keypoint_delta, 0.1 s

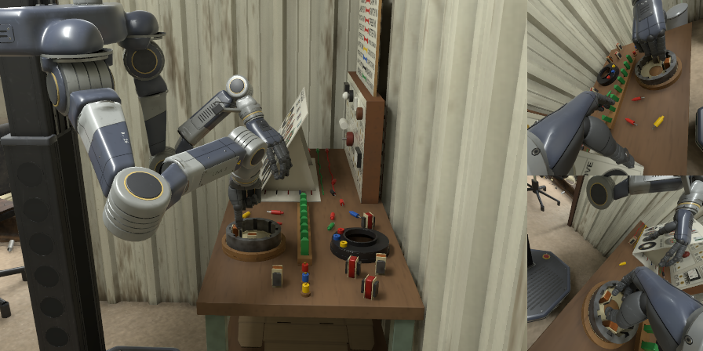R -64 506 1134, -1 100 -1, -6 1 100, 12, tips 15 27 124, 15 67 125, 7 42 72, -10 40 65, -22 39 59. L -5 463 1366, 0 100 0, -66 1 75, 96, tips 15 12 123, 21 -106 124, 4 -106 125, -13 -107 122, -28 -104 102. Base. Camera 583, 0 33 94, 100 1 0

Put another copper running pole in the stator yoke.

R519498462512500501492500497t500500500i500499500m500500501r500500501l500500500 L500500500 B500500500
